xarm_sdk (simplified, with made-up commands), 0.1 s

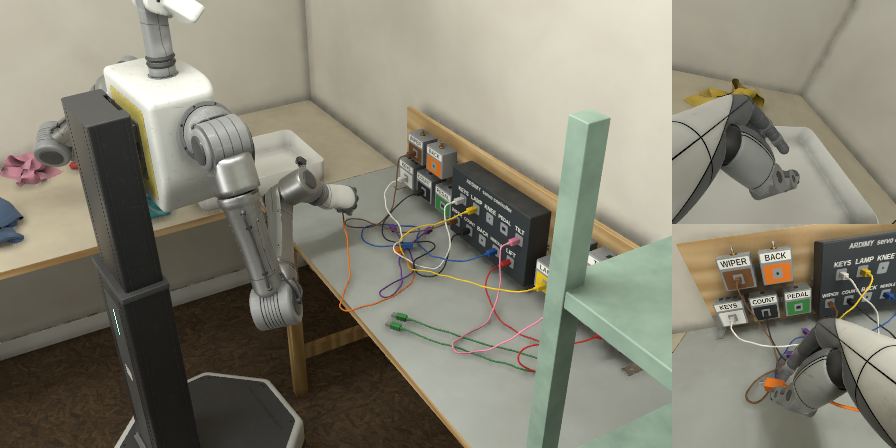R 472 -58 907, 33 55 -76, 85 -52 -1, 0, tips 17 39 134, 17 63 135, 7 47 70, -11 45 62. L 381 422 981, 83 -22 -51, -26 -97 0, 13, tips 15 -30 134, 16 -71 135, 7 -47 80, -11 -43 71. Base. Camera -466 -1555 1916, 45 73 -52, 84 -54 -4
right.set_servo_cartesian([471.9, -57.6, 907.2, -179.4, -40.1, 58.4])
right.set_gripper_position(2)
right.move_thumb(16.6, 38.6, 133.8)
right.move_index(17.1, 62.6, 135.0)
right.move_middle(7.2, 47.5, 70.4)
right.move_ring(-10.7, 44.8, 61.7)
left.set_servo_cartesian([380.7, 421.6, 980.8, -179.9, -59.7, -15.0])
left.set_gripper_position(104)
left.move_thumb(15.2, -30.1, 133.9)
left.move_index(16.4, -71.2, 135.3)
left.move_middle(7.0, -46.9, 79.7)
left.move_ring(-11.1, -43.4, 71.4)
base.move(0.0, 0.0, 0.0)

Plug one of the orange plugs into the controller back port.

right.set_servo_cartesian([486.5, -101.8, 938.5, -180.0, -40.0, 50.3])
right.set_gripper_position(0)
right.move_thumb(20.6, 71.6, 118.8)
right.move_index(24.1, 30.6, 119.0)
right.move_middle(7.2, 48.5, 68.4)
right.move_ring(-10.7, 45.7, 60.4)
left.set_servo_cartesian([380.7, 421.6, 980.6, -179.9, -59.7, -15.0])
left.set_gripper_position(106)
left.move_thumb(15.5, -30.0, 133.9)
left.move_index(16.7, -70.6, 135.1)
left.move_middle(6.2, -47.1, 79.8)
left.move_ring(-11.1, -43.1, 70.8)
base.move(0.0, 0.1, 0.0)
